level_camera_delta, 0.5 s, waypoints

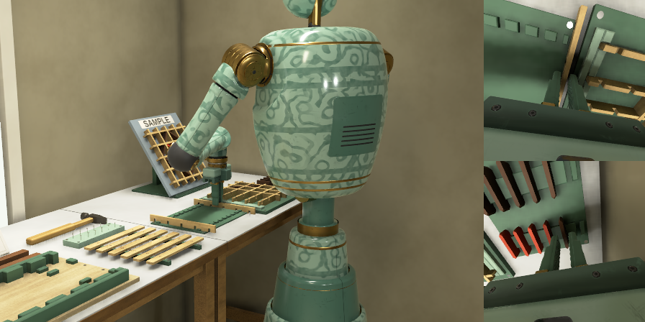R 216 523 2396, 0 100 -1, 50 0 86, 16. L -81 548 2049, 0 100 0, 50 0 87, 14. Base. Camera 569, 0 20 98, 100 0 0

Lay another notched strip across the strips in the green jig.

L501491500500500500486 B500500500
